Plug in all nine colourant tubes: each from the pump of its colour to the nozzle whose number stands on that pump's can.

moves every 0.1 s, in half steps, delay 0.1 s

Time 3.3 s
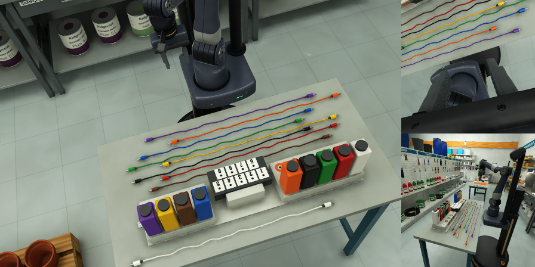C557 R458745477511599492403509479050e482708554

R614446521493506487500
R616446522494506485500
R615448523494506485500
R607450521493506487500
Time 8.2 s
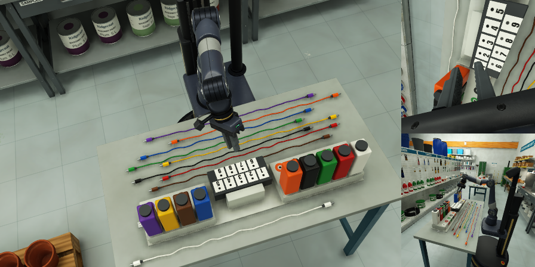C557 R497789415519592466437538567020e478744521

R490550388500544491500
R491554391502542492500
R492558398506538494500
R495572416510530499500
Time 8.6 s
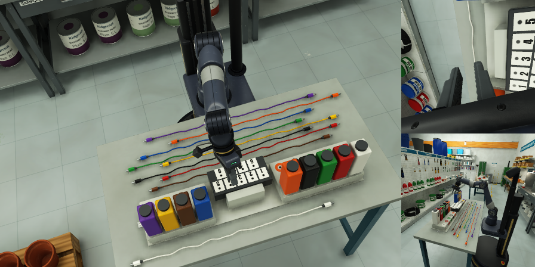C557 R494803388513592464466538586020e480755493

R498590436517520502500
R504604454522510505500
R506612467526502507500
R509610475527500508500
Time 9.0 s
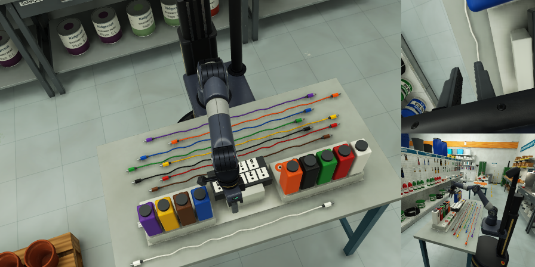C557 R495822378507597476474525593020e482767478

R506598481524500506500
R505574487518500505500
R502544492512500504500
R501518498
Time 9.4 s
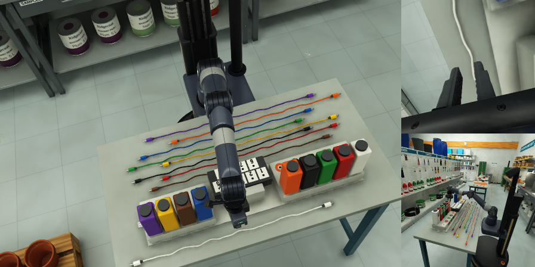C557 R496841373503600492473508596020e485788462

R500506500
hold
hold
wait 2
R499496502
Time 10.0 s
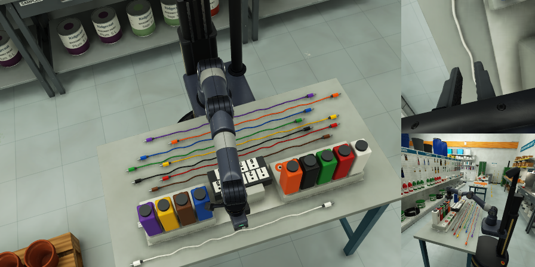C557 R496842373502600493473507596020e486792460

R498494504
hold
R499498502
hold
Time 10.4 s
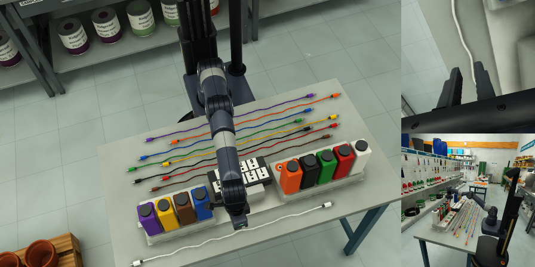C557 R496842373502600493473507596020e485791461

hold
R499510502
R499524502
R497540501
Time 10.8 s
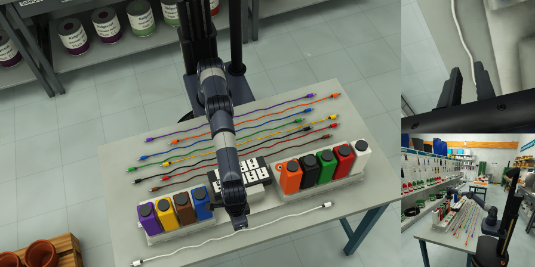C557 R496845373502600493473507596020e486791461

R498552499
R498556499
R499552502
R499540502
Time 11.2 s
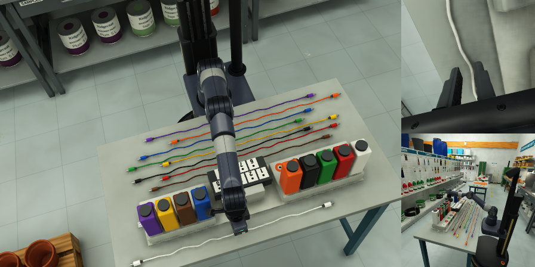C557 R496856372502600493473507596020e485792460

R499528502
R499518502
R499516502
hold
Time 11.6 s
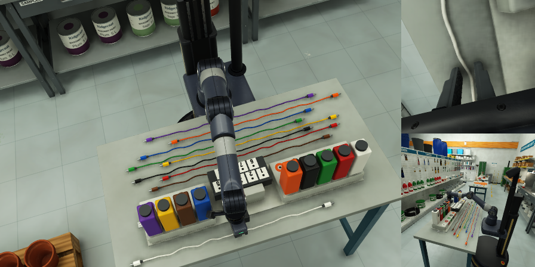C557 R496859372502600493473507596020e485793460

R499516502502500501500
hold
hold
R499516502500500500486
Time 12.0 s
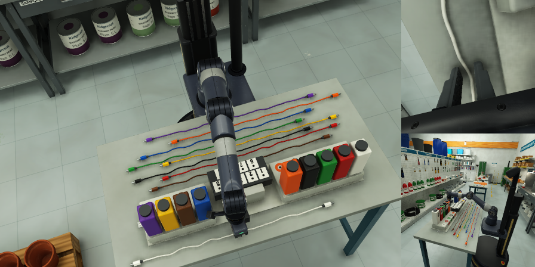C557 R496859372502600494473507596020e486794459

hold
hold
hold
hold
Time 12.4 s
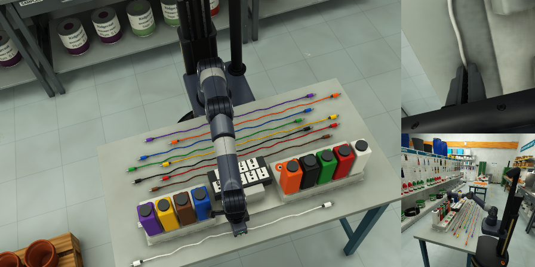C557 R496859374502600495473506596005e486793460

hold
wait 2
R501502494495500497500
R502486496490500497500
R498456504486500497500
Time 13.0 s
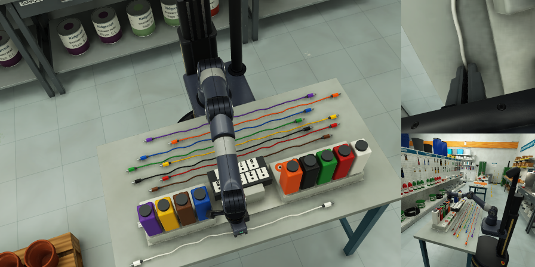C557 R496859373502600493473507596004e485793460

R497424510482500495500
R496406512479500493500
R496398512476500494500
R500392509474500493500
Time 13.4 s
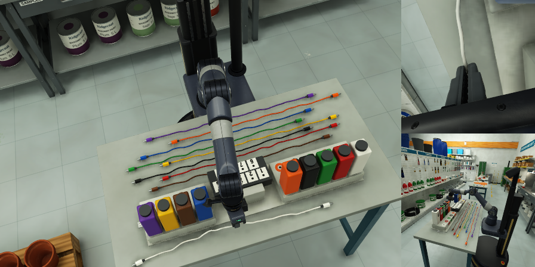C557 R496840375507597477474524594004e483774472

R501384507471500491500
R504378505468500492500
R505372503465500490500
R508368502463500489500
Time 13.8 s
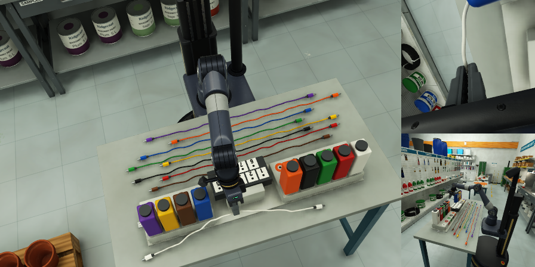C557 R497814376513588455476547585004e481760486

R507366504463500489500
R509368505465500490500
R512370507465500490500
R517372514466500491500
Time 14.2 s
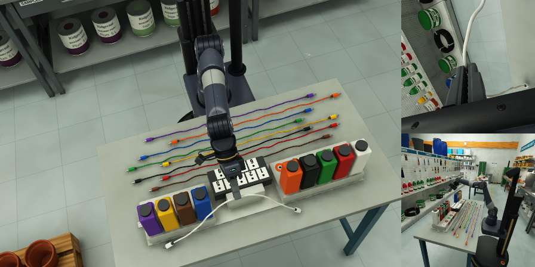C557 R499785377519571432481570569004e480751500

R523374521468500492500
R527376526468500492500
R531380531471500491500
R532380538473500492500
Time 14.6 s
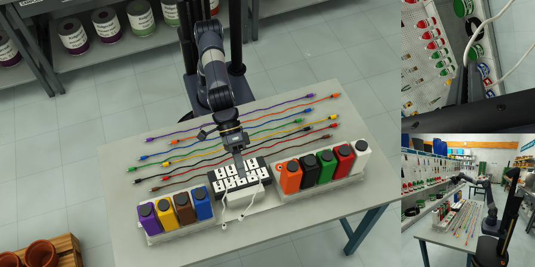C557 R505759382523552418486585550004e480746512

R525388546476500494500
R516404563
R506422581500500500500
R498434597510500503500
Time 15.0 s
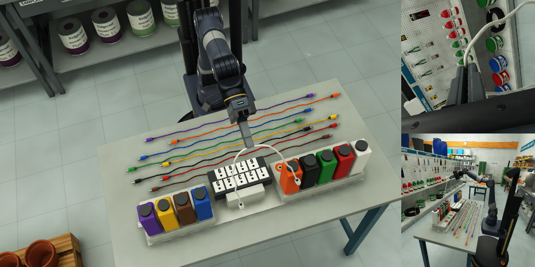C557 R509737396524543413488590542004e480743523

R491450609518500505500
R487470616526498507500
R487488620533496511500
R486506627541494517500
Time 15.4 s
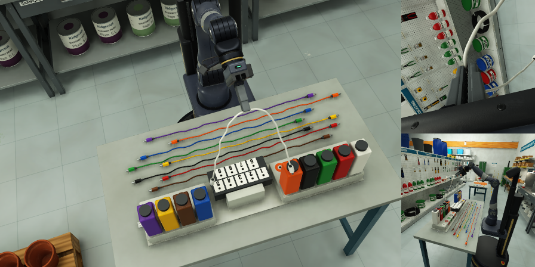C557 R506730421522559423483581557004e478742534

R485524628546494520500
R483538627546492520500
R479550618541486520500
R470568602535478523500
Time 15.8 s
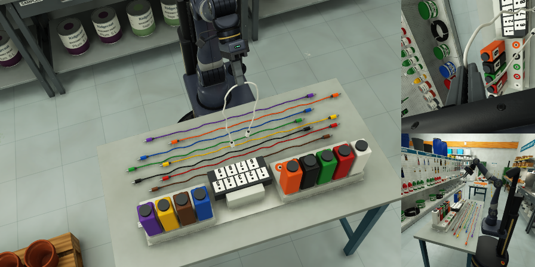C557 R503737448516583446468556576004e476741543

R463586580526472523500
R459602564520468522500
R453610557516466520500
R449608548515466519500
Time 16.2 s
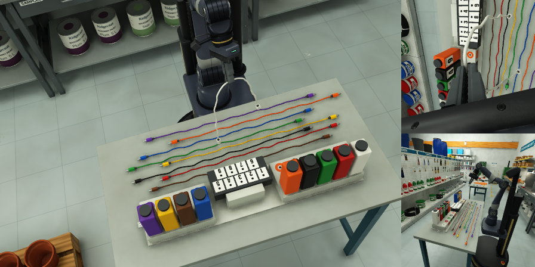C557 R496756461512591461445539574004e474742554

R445608539513466518500
R440604527513468514500
R435602519514470512500
R431604515511470513500
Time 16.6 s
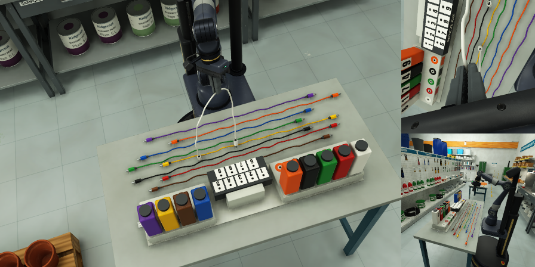C557 R481782469509596474422523559004e477745566

R432602513511470513500
R428600511512474511500
R425598509511478508500
R417598505510482507500
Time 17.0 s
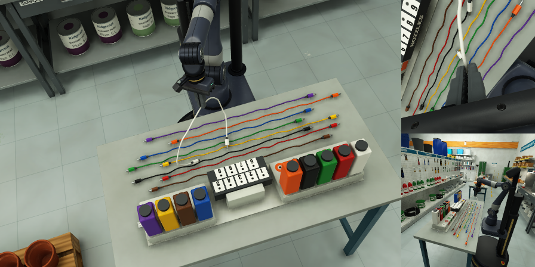C557 R466804472506598483411513544004e482744563

R414594504508486507500
R411590500509490505500
R410590499509492505500
R411588497509494505500
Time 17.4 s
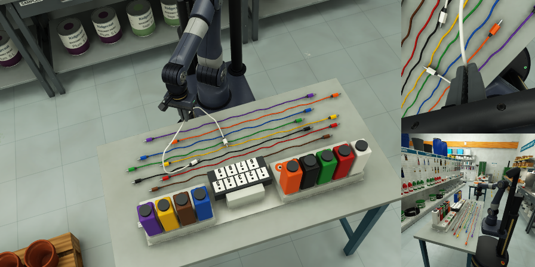C557 R447825472504599490407507536004e480742549

R409584496509494505500
R410576494509496505500
R411568493507498504500
R414560490504498505500
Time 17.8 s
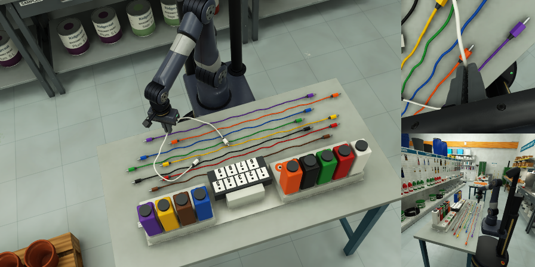C557 R428842471502600497406503534004e470742532

R415554488503498504500
R420548489504500502500
R429544489504502502500
R449532493503500504500
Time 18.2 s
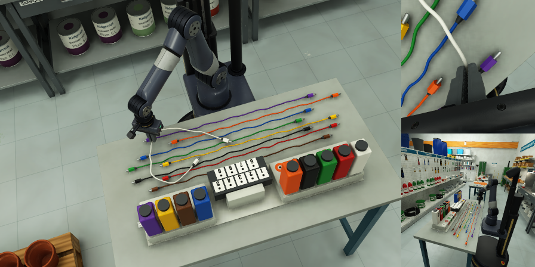C557 R411853469501600499406502533004e457746520

R468520496
R486508497
hold
hold
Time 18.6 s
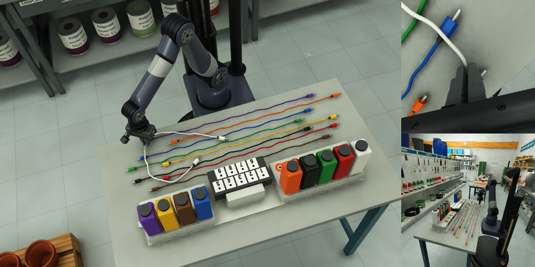C557 R406856469500600500406500533004e453748517

R500498500
hold
hold
hold
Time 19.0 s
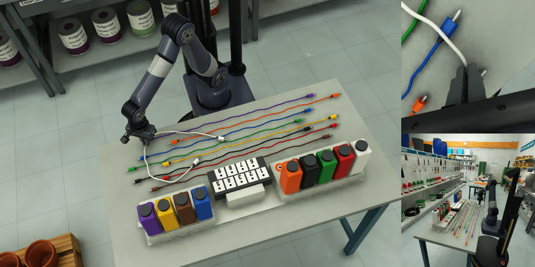C557 R406856468500600500406500533004e453748517

R500500500500500500520
hold
R502498501
hold
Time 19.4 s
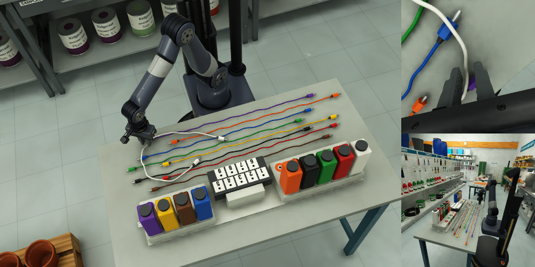C557 R406856468500600500406500533024e453748517

R500496500
R500488500
R500474500
R500454500503502499500
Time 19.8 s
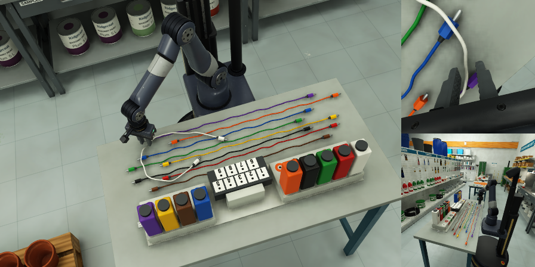C557 R406854468500600500406500533024e454747518

R503436499506504497500
R513434493510506494500
R525440484515510492500
R542460468522512489500
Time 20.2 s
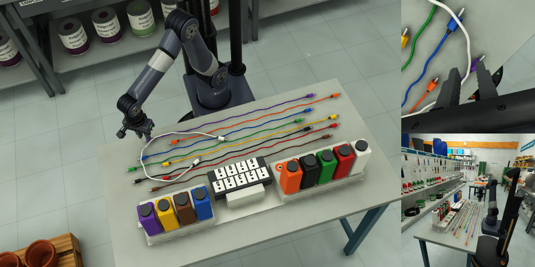C557 R409839467504600507407501538024e457746520

R560482453524514486500
R575498441525516486500
R583506435525516486500
R584508432526516485500
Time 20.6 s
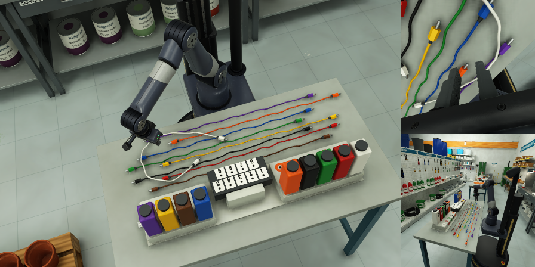C557 R422837457514596523412502547024e456749511

R584510432526518485500
R584512436525516484500
R581514442525514484500
R568522457525512484500
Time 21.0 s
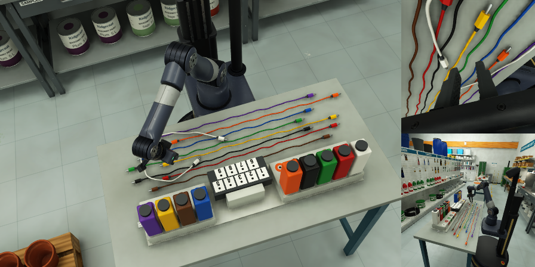C557 R441839442528588539418501557024e455758494

R554528475522510485500
R533528493517506486500
R517522502512502491500
R506512506
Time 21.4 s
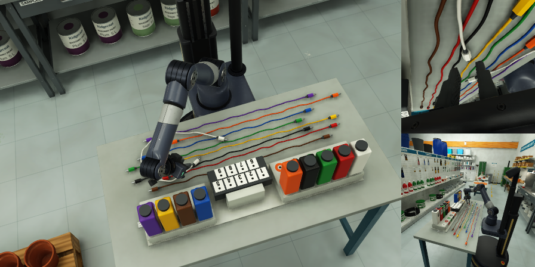C557 R451845437539577551422500562024e454768481

hold
hold
hold
R506506510501504498500
R515516519505506496500
